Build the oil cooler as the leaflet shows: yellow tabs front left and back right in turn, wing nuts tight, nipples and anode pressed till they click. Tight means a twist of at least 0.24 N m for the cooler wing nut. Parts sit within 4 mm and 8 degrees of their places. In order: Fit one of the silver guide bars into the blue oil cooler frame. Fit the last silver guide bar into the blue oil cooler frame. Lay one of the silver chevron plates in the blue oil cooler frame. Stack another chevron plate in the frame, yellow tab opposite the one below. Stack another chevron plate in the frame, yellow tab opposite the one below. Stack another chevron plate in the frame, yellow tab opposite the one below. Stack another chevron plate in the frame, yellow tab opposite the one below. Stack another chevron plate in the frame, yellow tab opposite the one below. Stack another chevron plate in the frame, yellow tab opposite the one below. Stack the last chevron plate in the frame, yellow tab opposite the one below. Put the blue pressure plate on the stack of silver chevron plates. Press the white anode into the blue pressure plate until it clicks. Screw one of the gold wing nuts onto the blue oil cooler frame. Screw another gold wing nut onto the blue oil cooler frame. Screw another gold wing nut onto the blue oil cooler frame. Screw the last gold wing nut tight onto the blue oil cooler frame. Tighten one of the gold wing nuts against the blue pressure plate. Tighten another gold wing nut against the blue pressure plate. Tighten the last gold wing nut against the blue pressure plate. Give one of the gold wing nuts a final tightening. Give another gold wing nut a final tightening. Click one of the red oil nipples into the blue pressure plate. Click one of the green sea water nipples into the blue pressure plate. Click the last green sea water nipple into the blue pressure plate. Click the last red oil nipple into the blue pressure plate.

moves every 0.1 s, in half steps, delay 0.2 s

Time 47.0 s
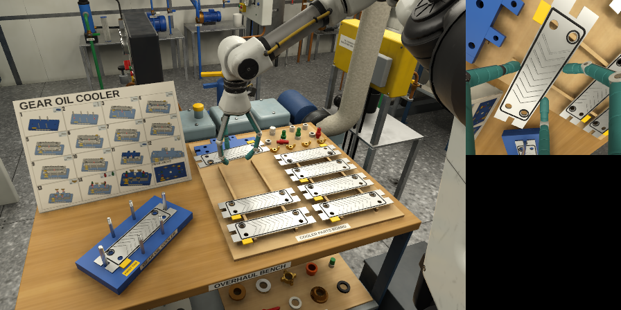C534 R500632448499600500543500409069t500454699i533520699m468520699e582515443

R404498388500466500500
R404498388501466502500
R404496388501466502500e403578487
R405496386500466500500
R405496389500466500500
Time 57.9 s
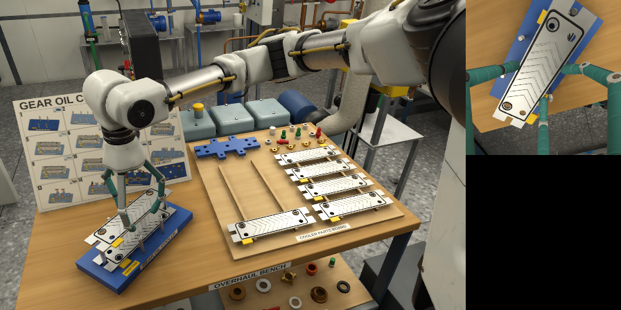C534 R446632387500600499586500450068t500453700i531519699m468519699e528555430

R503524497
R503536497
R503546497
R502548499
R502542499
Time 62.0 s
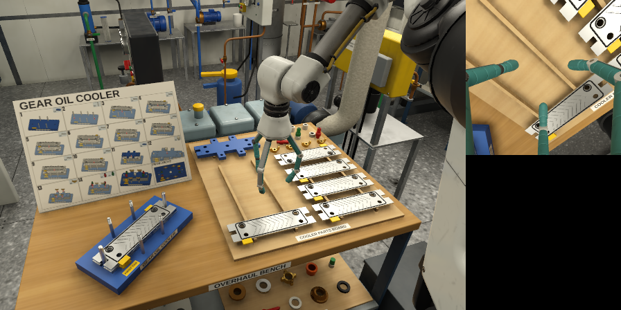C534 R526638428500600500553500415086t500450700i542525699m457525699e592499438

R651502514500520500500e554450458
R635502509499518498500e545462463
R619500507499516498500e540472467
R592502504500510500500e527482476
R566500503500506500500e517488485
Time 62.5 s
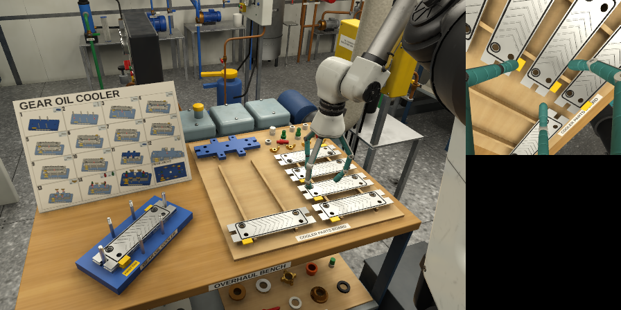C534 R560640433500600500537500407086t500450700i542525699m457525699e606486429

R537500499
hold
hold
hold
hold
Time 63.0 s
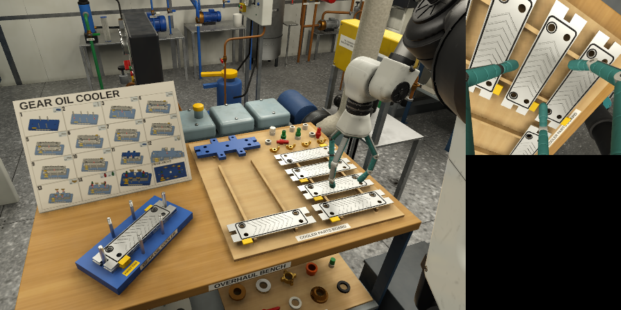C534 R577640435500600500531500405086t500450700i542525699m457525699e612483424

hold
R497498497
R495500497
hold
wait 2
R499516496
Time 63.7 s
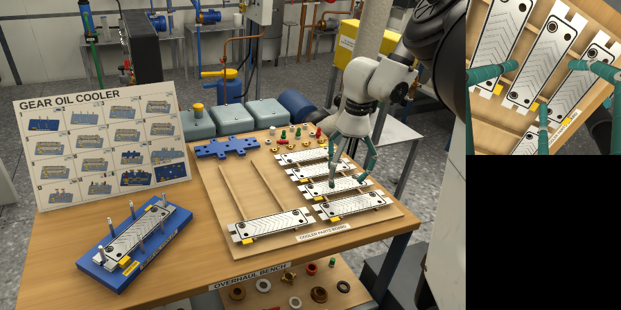C534 R577641434500600499531500405086t500450700i542525699m457525699e611483425

R499536496502502499500
R499548496
R500548497
R499532498
hold
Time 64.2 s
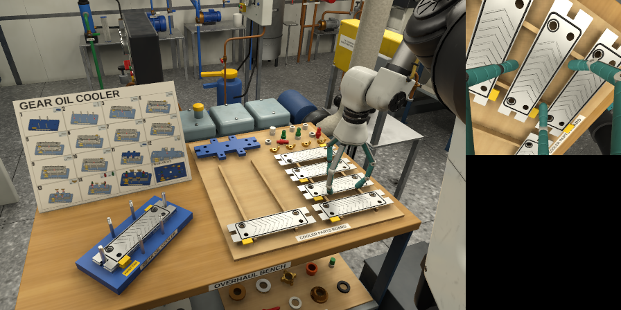C534 R576647434500600500530500405086t500450700i542525699m457525699e612489427

hold
R499498496
hold
Rt500503500i498498500m502499500
Rt500505500i496497500m504498500
Rt500505500
Rt500505500i496498500m504498500
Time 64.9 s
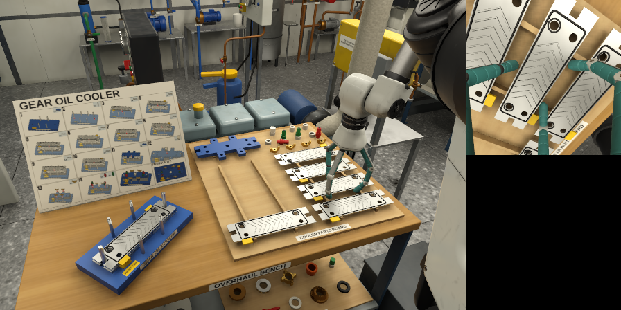C534 R576650434500600500530500405085t500451700i542525699m458524699e612493428

Rt500499500i499500500m504497500
Rt500499500m504497500
Ri501500500m504497500
Rt500504500i497498500m502498500
Rt500509499i491494499m506496499
Rt500511498i489493498m508494498
R500494497i492494499
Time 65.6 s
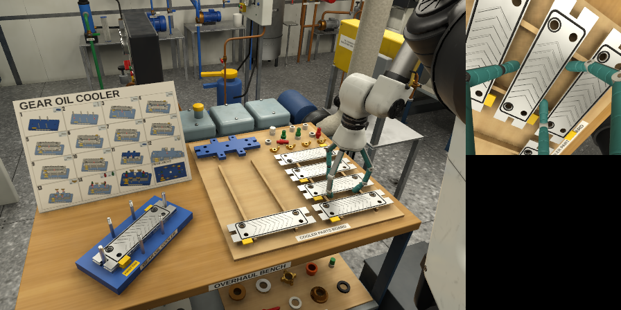C534 R576650434500600500530500405076t500453700i539523700m464522699e612493428

R499478496t500511499i494493499m508491499
R495460497t500510499i496492499m507491499e495468488
R472444495500508500500m506491499e489458488
R444438494500518500500e479462494
R406454490500534500500m504491499
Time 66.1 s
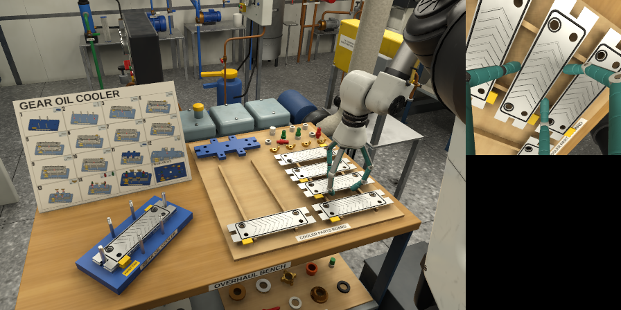C534 R576647434500600500530500405069t500455699i533521699m468521699e612490427

R373478486500548500500
R352494484500562500500e463568546
R347498483500568500500i497492499m503491499e459584550
R347494478500574500500e450586549
R349488471501576502500e442588546
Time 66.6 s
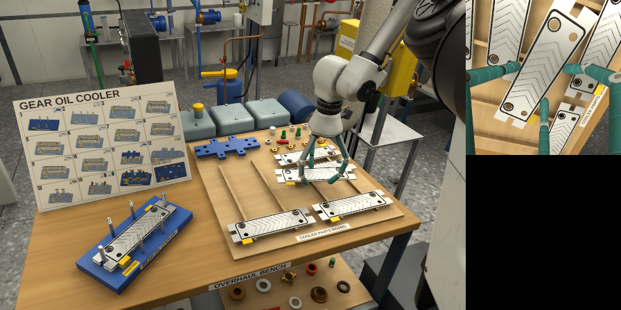C534 R555639433500600500503500400069t500455699i533521699m467521699e607491430

R351482461501580502500
R354478455501582502500i498492499m503491499
R357474447500584500500
R359470440500584500500
R362470437500584500500
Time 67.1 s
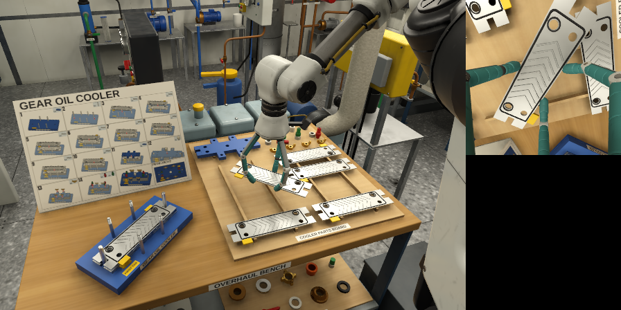C534 R524637427500600500451500413070t500454699i533520699m467520699e594510440

R362472437501584502500
R361478436501584502500
R361484436500584500500
R361490436500582500500e368566486
R362494435501578502500e367558476
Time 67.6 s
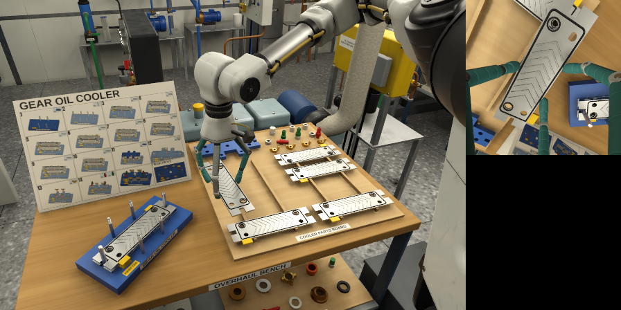C534 R490632413500600500406500466070t500454699i533520699m467520699e570527445

R364496436501574502500e366550466
R368496438501568502500
R380496443500558503500
R397498450500548503500
R423500461501534502500
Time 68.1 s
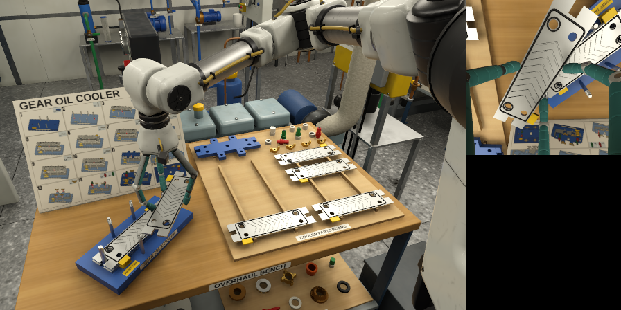C534 R458631399501600500403501525070t500454699i533520699m467520699e539541439

R446502473501524502500
R471502485
R491500492
hold
R503496497
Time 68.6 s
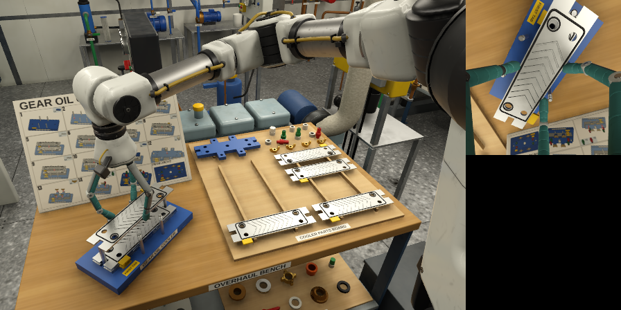C534 R442631392501600500413501549070t500454699i533520699m467520699e523547431

hold
R502496499500502500500
hold
R503500497
R504504499498500501500
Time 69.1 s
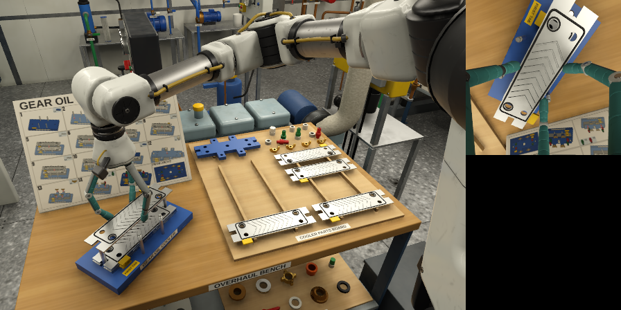C534 R441632391500600500414500551070t500454699i533520699m467520699e523547431

R506508500
R504510502498502501500
R503518497
R502528496
R502538496
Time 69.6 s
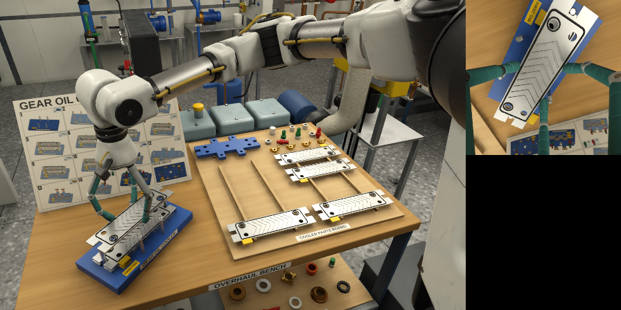C534 R441634392500600499414500551070t500454699i533520699m467520699e524547431

R502542499i499492500
R502540499
R503534497
R503522497
R503510497
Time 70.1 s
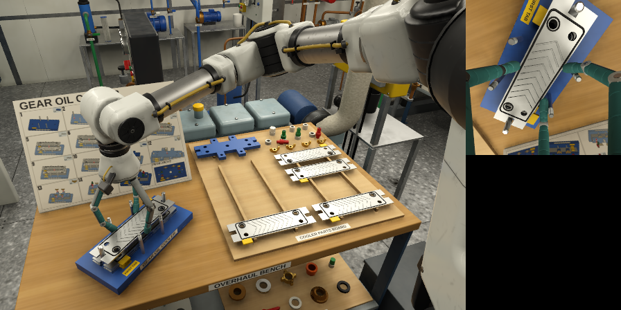C534 R441643391500600499414500552070t500454699i534520699m467520699e523551430

hold
hold
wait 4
R504496499
hold
hold
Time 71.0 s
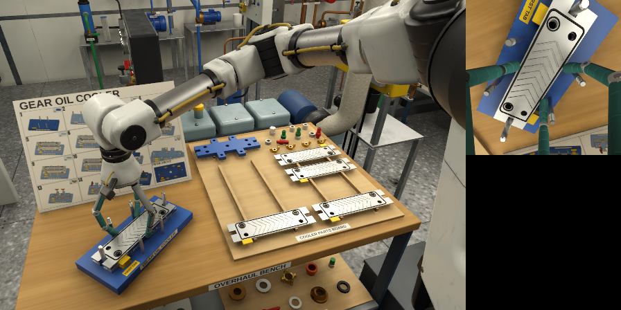C534 R441645391500600499414500552070t500454699i534520700m467520699e523552429

hold
hold
R502496496e506512498
Re509532492
Re516548488
Re518556484
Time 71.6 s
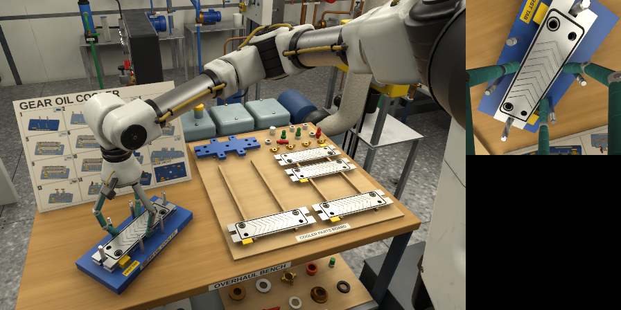C534 R442645392500600499414500552070t500454699i534520700m467520699e524553429

Re518560481
Re517560477
Re516562473
Re515560471
Re513564467
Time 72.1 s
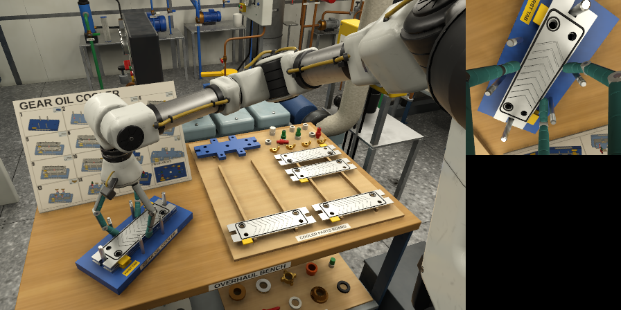C534 R442645391500600499414500551070t500454699i534520700m467520699e527565426

Rt500506500i499496500m502496500e510548472
R502496499t500501500i499500500m500500501
R502484499t500499500i501500500m499500500
R502468499t500499500i502501500m498500500
R507442499t500498500i503501500m498501499e499476517
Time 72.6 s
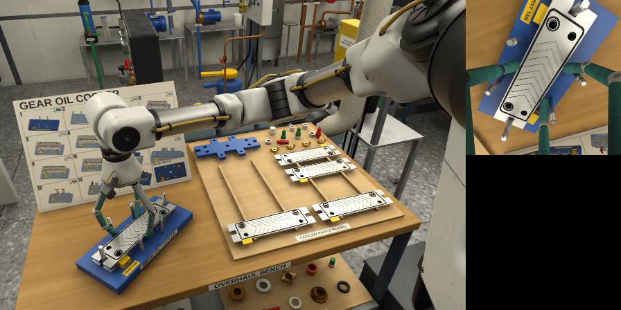C534 R442645392500600499414500552071t500453699i534521700m467521700e530576419

R514420501500502500500t500498500i503501500m497501500e503468524
R545420508500510500500t500496500i507504500m492504500e532464539
R589442523500520500500t500499500
R630470532500530500500t500501500
R649488539500536500500
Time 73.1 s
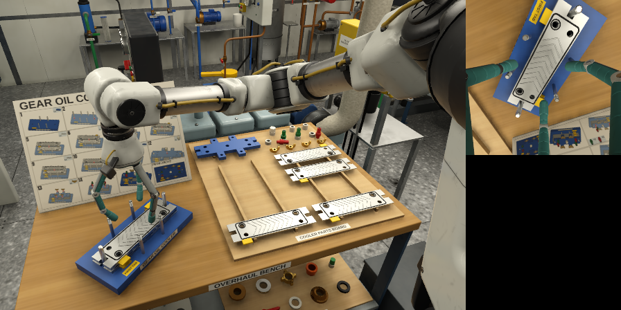C534 R446631393499600499416500555083t500449699i540523700m461523699e531571423

R652496537500538497500
R652502534500540497500
R653508525500540497500
R653516517500542497500
R651524505499540498500
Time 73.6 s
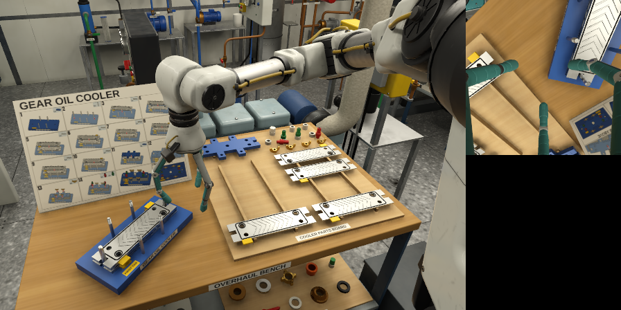C534 R475630401499600500432499574086t500450699i542525700m458525699e560556438

R646532496499538498500
R625530494499532498500e486308491
R588520494499522498500e453352480
R552512499500514500500e413366470
R533508495e383378461
